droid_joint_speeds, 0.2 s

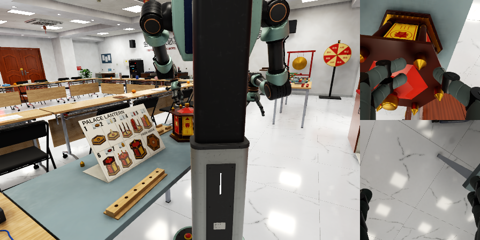R joints 6 15 94 15 -100 -89, 453 -320 908, 0 0 -100, 0 100 0, 126, tips 0 -75 146, 12 74 147, -12 74 147. L joints 43 -4 51 12 -104 155, 587 143 978, -19 -24 -95, 86 -51 -4, 35, tips 0 26 145, 12 -26 146, -12 -25 146. Torso joints 872. Base. Camera -810 134 1249, 96 1 -28, 0 -100 -3

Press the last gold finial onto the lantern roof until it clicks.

[0.00, -0.01, 0.00, -0.01, 0.00, 0.00, 0.00, 0.000, 0.000, 0.000, 0.000, 0.000, 0.000, 0.000, 0.000, 0.000, 0.15, 0.17, 0.09, 0.16, -0.25, 0.10, 0.72, 0.000, 0.000, 0.000, 0.000, 0.000, 0.000, 0.000, 0.000, 0.000, 0.000, 0.000, 0.000, 0.00]
